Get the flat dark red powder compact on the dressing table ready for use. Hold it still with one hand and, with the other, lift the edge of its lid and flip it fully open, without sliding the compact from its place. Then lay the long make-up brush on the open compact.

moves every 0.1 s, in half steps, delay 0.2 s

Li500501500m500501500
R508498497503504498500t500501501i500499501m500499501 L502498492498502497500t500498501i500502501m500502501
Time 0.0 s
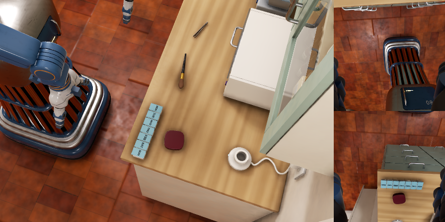C567 R438743360500600500532500595114t500428616i515570617m485570617e372651373 L480743448500600500468500405115t500572616i515429617m485429617e425654490

R519496493508510495500t500504502i500497501m500497501 L508498476496506493500t500495502i500504501m500504501
R533494489515516493500t500503500i500496500m500496500 L513498456492512488500t500498500i500501500m500501500
R544494484520520490500t500505502i500495501m500495501 L517498442489516483500t500496501i500503501m500503501
R552494481523524488500t500499499i500500499m500500499 L520498435487518482500t500501499i500501499m500501499
R552492481523526488500t500501499i500500499m500500499 L521496437487518483500t500498501i500502501m500502501
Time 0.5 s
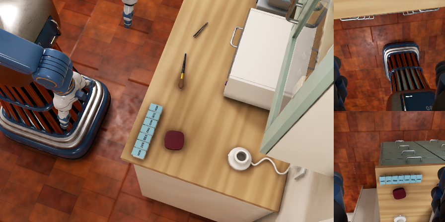C567 R445742358506599510542489590111t500432617i515566618m485566618e375653370 L483743440508599494460498408113t500568617i515432618m485432618e425655487

R553492483522526486500t500504501i500497501m500497501 L520496438487518480500t500493503i500506502m500506502
R551492484522524486500t500500499i500499499m500499499 L519498436487518480500t500498499i500501499m500501499
R550492482523524488500t500503499i500497499m500497499 L520496435485518481500t500497500i500502500m500502500
R552492481525526487500i500497499m500497499 L522496434485518481500t500503497i500498498m500498498
R552494481524526485500t500503499i500496499m500496499 L520498435488518481500t500500499i500499499m500499499
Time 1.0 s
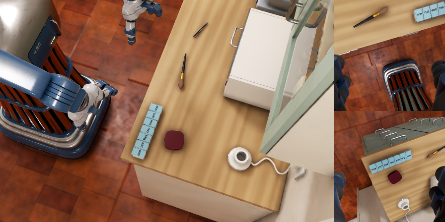C567 R459740353522594528559465573107t500434617i515564618m485564618e380661364 L489742422523595479444495417105t500564618i515436619m485436619e427657482

R552494481522524486500t500502500i500499500m500499500 L519498436488518481500t500496501i500503501m500503501
R551492484523524488500t500507501i500494501m500494501 L519496436485518481500t500499499i500501499m500501499
R551492484523526488500t500502500i500497500m500497500 L521496437485518481500t500499500i500501500m500501500
R553492483522526486500t500501500i500498500m500498500 L521496437485518481500t500494501i500505501m500505501
R553492483522526486500t500507501i500494501m500494501 L520498435487518480500t500498499i500503499m500503499
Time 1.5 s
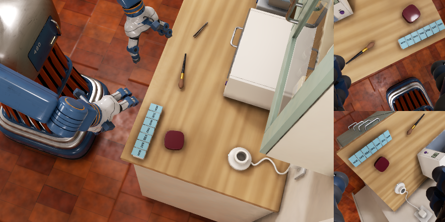C567 R474738348541582540568444547096t500440617i515558618m485558618e385670358 L495742404534586463430497428103t500563617i515437618m485437618e430661476

R550492482523526488500t500499500i500501500m500501500 L521498437488518481500t500497500i500502500m500502500
R550492482523524488500t500504500i500497500m500497500 L520496435487518482500t500491501i500507501m500507501
R550494482522524486500t500499499i500500499m500500499 L521498437485518481500t500501500i500499500m500499500
R551494484522526486500t500502500i500499500m500499500 L521498437485518481500t500499500i500502500m500502500
R553492483523526488500t500506500i500495500m500495500 L520498438485518481500t500504499i500499499m500499499
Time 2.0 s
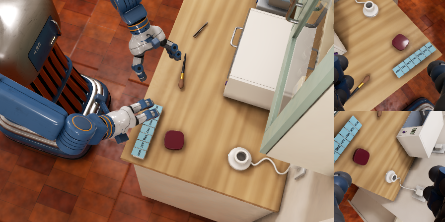C567 R488737343560567544568428516090t500443617i515555618m485555618e389680353 L501742386541574447419503442091t500556617i515443619m485443619e434669470

R553492483523524488500t500500499i500499500m500499500 L520496438487518480500t500500499
R551492484522526486500t500503500i500496500m500496500 L521496437488518481500t500495500i500503500m500503500
R550492482522526486500t500497499i500502499m500502499 L520498435487518482500t500502499i500499499m500499499
R545492485520522487500 L518498443488516484500t500503499
R536496489517518489500i500503500m500503500 L515498457491512486500
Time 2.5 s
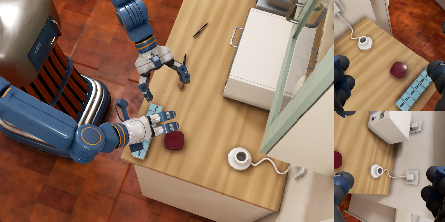C567 R503735338577549540559421484085t500445616i515553618m485553618e394690351 L506741368542559431411511456090t500556617i515443618m485443618e441682465

R522496493510512494500 L507498474494508490500
L501498490
hold
hold
hold
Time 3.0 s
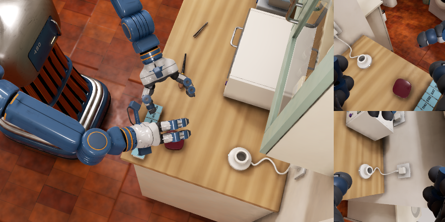C567 R508734337583542537553420472090t500443616i515556618m485556618e396694351 L509741362541553426409516461096t500560616i515441617m485441617e444690463

R500502500 L500502500
R498510501e502510503 L500510500e502514503
R498522501e502522503 L498520501e502526503
R498532501e501534502 L498532501e501534502
R500540500e500542500 L500538500e500540500
R498548501e501548497 L500548500e502546499
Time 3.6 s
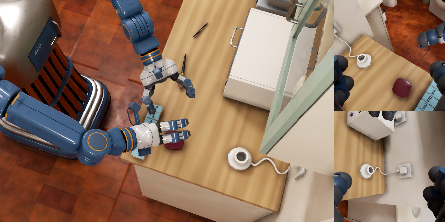C567 R508738337583542537553420472090t500443616i515556618m485556618e396698352 L509745362541553426409516461096t500560616i515441617m485441617e444695463

R498554501e501550497 L498554501e502548499
R500550500e502548499 L498550501e502546499
R500542500e502544499 L498544501e500544500
R498538501e500542500 L500540500e500542500
R497540499e500542500 L500540500e500542500
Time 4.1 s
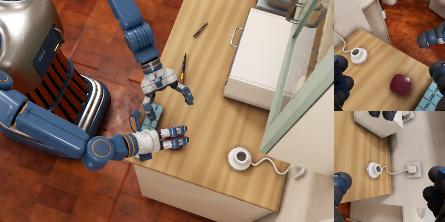C567 R508752337583542537553420472090t500443616i515556618m485556618e396711351 L509758362541553426409516461096t500560616i515441617m485441617e444707463

R499542498e500542500 L498542501e500542500
R500542500e500544500 L498542501e500542500
R499542503e500544500 L500542500e500544500
R498540501e500542500 L500540500e500544500
R497538499e501542502 L498540501e500542500
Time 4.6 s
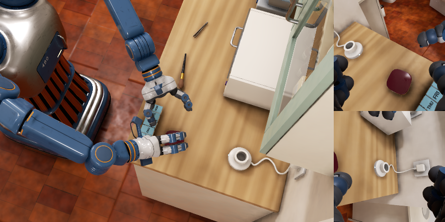C567 R508763337583542537553420472090t500443616i515556618m485556618e396723351 L509770362541553426409516461096t500560616i515441617m485441617e444719463

R500540500e501544502 L498542501e500542500
R500542500e500544500 L498542501e500544500
R498544501e500544500 L500542500e500544500
R498544501e500544500 L500542500e500544500
R498542501e500544500 L497542499e500544500
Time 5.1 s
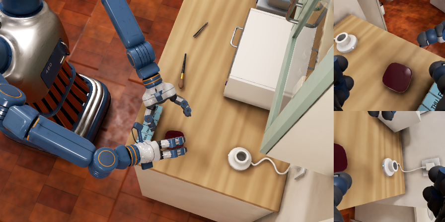C567 R508775337583542537553420472090t500443616i515556618m485556618e396735351 L509782362541553426409516461096t500560616i515441617m485441617e444731463

R500536500e501542502 L498536501e501542502
R500526500e501534502 L500526500e499534503
R498514501e500520500 L500514500e500520500
hold
hold
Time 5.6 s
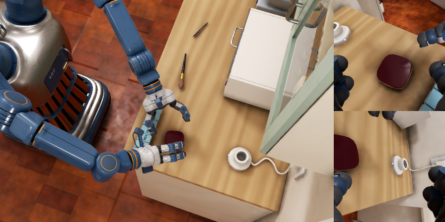C567 R508785337583542537553420472090t500443616i515556618m485556618e396744352 L509792362541553426409516461096t500560616i515441617m485441617e444741463

hold
hold
hold
R500502500 L502508492t500499500i500501500m500501500
R502504499 L506518484500498500500
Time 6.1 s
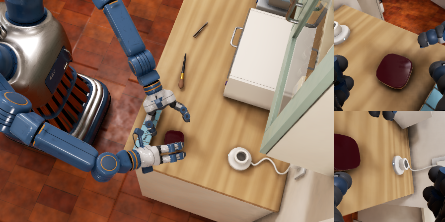C567 R508785337583542537553420472090t500443616i515556618m485556618e396744351 L509792362541553426409516461096t500560616i515441617m485441617e444741463

R505508497 L508530476
R504508495500498500500 L509538473498498501500i500501500m500501500
R503510498 L508544476t500496501i500503501m500503501
R503512498 L507546481500498500500t500498500i500502500m500502500
R503510498 L504540488t500497501i500503501m500503501
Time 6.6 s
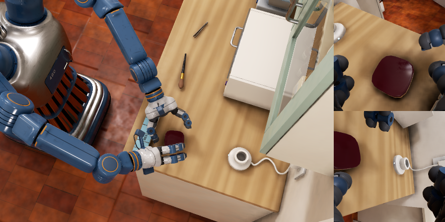C567 R509787336583542538553420473090t500443616i515556618m485556618e398748352 L511799356542553426410515459094t500559616i515442617m485442617e444752456

R502508496 L501530494t500499500i500502500m500502500
R502510499 L500516500t500498500i500502500m500502500
R502512499500498500500 L500506500t500492500i500506500m500506500
R503510498 L498506501t500485500i500511500m500511500
R503512498 L500506500t500483499i500513500m500513500
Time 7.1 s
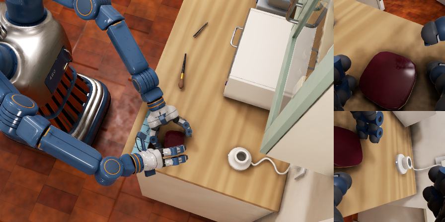C567 R510790335582542538553420473090t500443616i515556618m485556618e400751352 L512807354542553427410515459087t500556616i515446617m485446617e444757454

R503512501 L501506502t500482498i500515499m500515499
R502512499 L500506500t500483496i500515498m500516498
R500512500 L498506501t500489498i500508499m500513499
R501512502 L497508499t500487498i500507499m500517498
R501512502 L497508499t500489498i500503499m500516498
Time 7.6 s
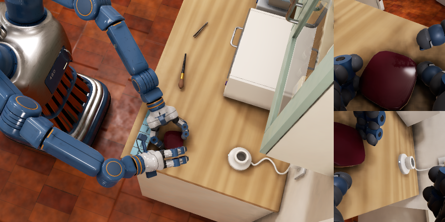C567 R511793335582542538554420473090t500443616i515556618m485556618e401754352 L511807354542553426410515459063t500543616i515464617m485452617e444757454

R501512502 L497508499t500488498m500518498
R501510502 L496508498t500483496i500505499m500523496
R501506502 Li500505499
L494508499t500482495i500506498m501525495
Li500504499
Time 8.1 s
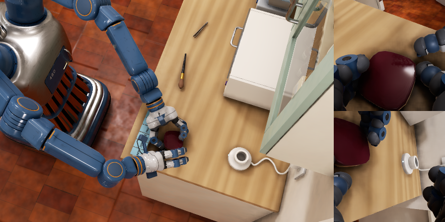C567 R511796336582542538554420473090t500443616i515556618m485556618e401755352 L511807353543553426410515459059t500542615i515469615m484451617e444757453

hold
R500500500 L497508499
hold
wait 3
R500504507
R500506514
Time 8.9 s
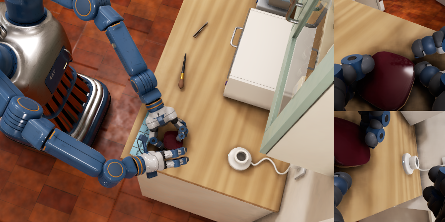C567 R511796336582542538554420473090t500443616i515556618m485556618e401755352 L511807353543553426410515459056t500541615i515474614m484450617e444757453

R502504518 L496508498
R505502518 L494508494
R506502520t500499500 L492508488
R508500523t500498500 L490508485
R509494525 L489508483
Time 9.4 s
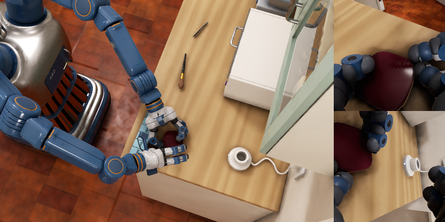C567 R511797338582543537553419474089t500445616i515556618m485556618e400753352 L510808353543553427410515459055t500539615i515474614m484449617e443757453

R510486527t500497500 L490506480t500487497m502528496
R511480529 L491506482t500486497m501528497
R510476527
R508472528
R508472528t500502501
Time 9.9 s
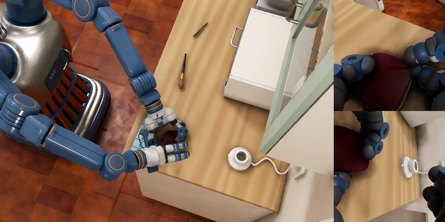C567 R512794339582544537554419477093t500440615i515556618m485556618e400750353 L510807352543553427410516459053t500534613i515474614m482444616e443757452

R506484520
Rt500502501
R506500517
hold
Rt500501500
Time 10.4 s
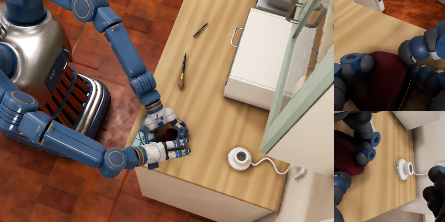C567 R512790341582544537554419476091t500442616i515556618m485556618e400748353 L510807352543553427410516459053t500534613i517473614m481443616e443757452

R506500513 L494508494t500494499i497498501m505528498
R502498503 L500508504t500496500i496496501m505526499
R501496497507500500500 L503506508t500498501i496495502m505524500
R502494496 L498504504t500498500i497495501m503521500
R502494496 Li499496501m502517500
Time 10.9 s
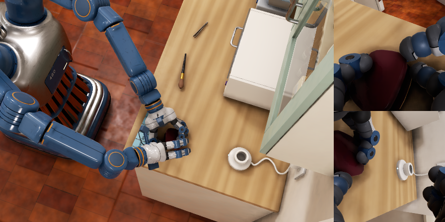C567 R512790340582543538554420475090t500443616i515556618m485556618e400749353 L511808353543553426410515459057t500538615i515470615m483446617e443757453

R501494494 L492504498t500496499i501496501m502516500
R502496496t500501500 L494504499t500498499i501499500m501508500
R503496498 L498506501t500499500i500502500m500500501
L501504502t500501500i499501499m500498500
L504502502t500502500i499499500m500498500
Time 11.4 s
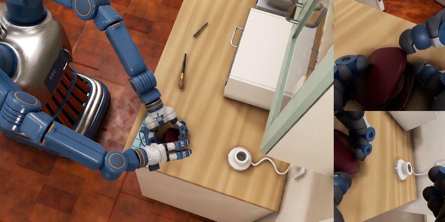C567 R513788340582543539554420473090t500443616i515556618m485556618e401750354 L510808353543553426410514459061t500540615i514466616m483447617e443756453

L505502504t500501500i500499500
L505500504t500501500i500498500
L505498504t500508500i500492500m501495500
Rt500499500 L505496504t500512500i501485501m501493500
R498500497 L504494502500498500500i501488501m501496500
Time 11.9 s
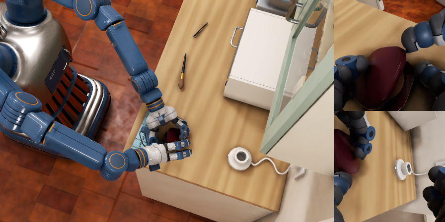C567 R513788339582543539554420473090t500443616i515556618m485556618e401750354 L511807354542553427410515459066t500543615i514465616m483444617e444757453

R496500490 L501492502498498501500t500512500i501488501m501495500
R496500486 L501488502498498501500t500507500i500491500m501496500
R496500483 L505486504499498503500i500492500m501496500
R499500487 L504488502t500501500m501499500
R498500494 L501494502498500501500m500502500
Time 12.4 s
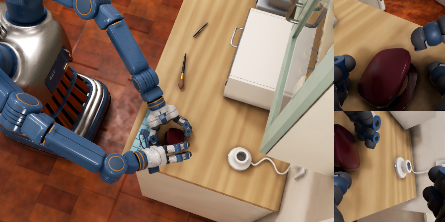C567 R512789337582543539554420473091t500442616i515556618m485556618e402752354 L512805354543553427411513457092t500557615i515448618m484436617e444756454

Lm500503500
Lm500504500
R499498498 Lm500504500
Lm500505500
Lm500505500
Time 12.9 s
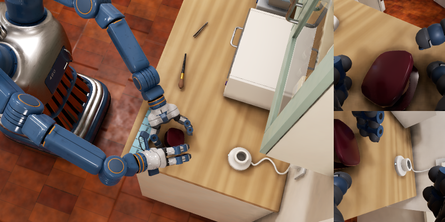C567 R512789336582543539554420473091t500442616i515556618m485556618e402753354 L513804355542553426410512457091t500557615i515446617m485440617e444756454

R501502502 L506498510t500503500i500496500m500501500
R503508501 L520494528499498503500
R506516501 L530494536498496504500t500505500i500495500m500496500
R507522500 L530500528496496505500m500497500
R507522503 L523506518t500503500i500496500m500496500
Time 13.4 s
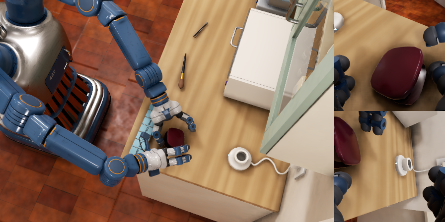C567 R513791336582543539554420473091t500442616i515556618m485556618e403755354 L516804359543553427411511456095t500560616i515442618m485442617e446756458

R503518508 L516510511
R499510513 L509508506500500500500
R497502514 L502508503
R500498519 L500508500
R503496524
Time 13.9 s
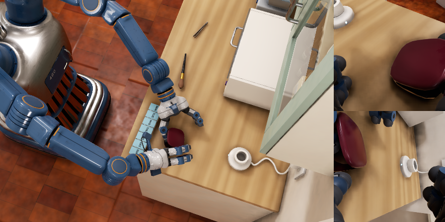C567 R514795338582542539554420473091t500442616i515556618m485556618e403756354 L520805362542553426411508455102t500563615i515439618m485438617e447761459

R506494525500502500500 Lt500500501
R509488518499504498500
R510480512499506498500
R515474512499510498500t500501500
R521472510499512498500
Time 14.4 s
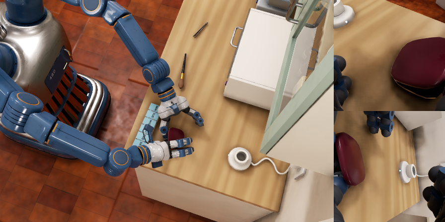C567 R516792343583542536553420472091t500442616i515556618m485556618e402750355 L521805362542552426411507455102t500563616i515439618m485438617e448761459

R525472510499512498500
R529476505498512497500
R533484503498512497500
R532492501499510498500
R530494502498510497500 Lt500499500
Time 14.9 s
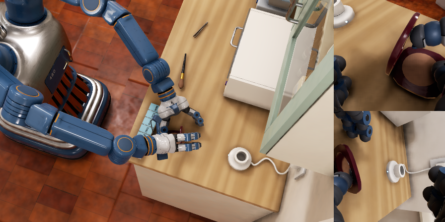C567 R523786346588541526547418468090t500443616i515556618m485556618e405747359 L521805362542552426411507455102t500563616i515439618m485438617e448761459

R524498501498510497500
R519500500499508498500
R515502498
R511504498500504500500
R506502498
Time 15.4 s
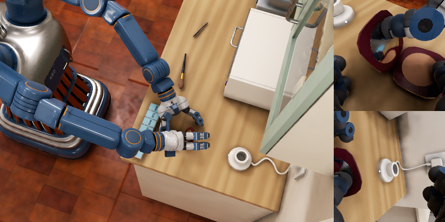C567 R529785346590539519544417465090t500443616i515556618m485556618e409750363 L520805362542552426411507455102t500563616i515439618m485438617e448761459

hold
hold
R484494494 L498498501t500502500i500498500m500498500
R464484488499500498500 L498486504t500504500i500497500m500497500
R442472475 L493472507t500507500i500495500m500495500
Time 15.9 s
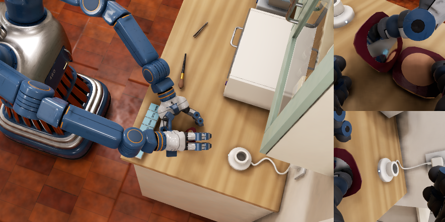C567 R529785345590540518544417465090t500443616i515556618m485556618e408749362 L521805362542553426411507455102t500563616i515438618m485438617e448761459

R431468466 L490462511t500503500i500497500m500497500
R430470457 L491460515t500504500i500496500m500496500
R435474449 L490464518i500497500m500497500
R439478441 L488466522t500503500i500497500m500497500
R443480437 L486466523i500498500m500498500
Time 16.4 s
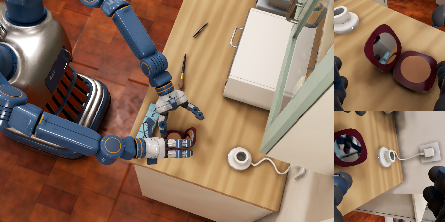C567 R511778335590539517543417465090t500443616i515556618m485556618e392737352 L519797366543553427411509455115t500570616i515432617m485432617e448750464

R445482433 L484468524
R450484432 L484472524
R461488442 L487476520
R474492455 L492482517
R488496477
